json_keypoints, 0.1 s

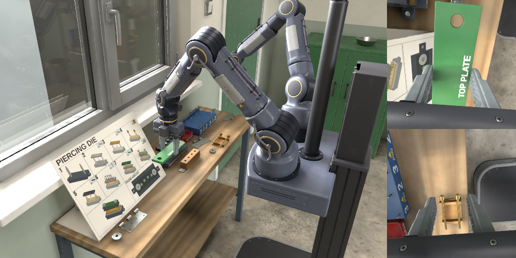R 401 -338 172, 0 0 -100, -100 1 0, 40. L 470 165 154, 0 0 -100, -100 3 0, 48. Base. Camera -135 1178 862, 39 -79 -46, -89 -45 1
{"right": {"points": [400.7, -338.0, 292.0, 430.8, -338.4, 172.0, 370.7, -338.0, 172.0]}, "left": {"points": [470.3, 164.4, 274.3, 436.1, 165.8, 154.4, 503.8, 163.7, 154.2]}, "base": [0.0, 0.0, 0.000]}

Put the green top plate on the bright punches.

{"right": {"points": [400.5, -338.0, 291.9, 430.7, -338.5, 171.9, 370.5, -338.1, 171.9]}, "left": {"points": [475.5, 110.7, 278.8, 446.7, 111.3, 158.8, 504.4, 109.8, 158.8]}, "base": [0.0, 0.1, 0.000]}
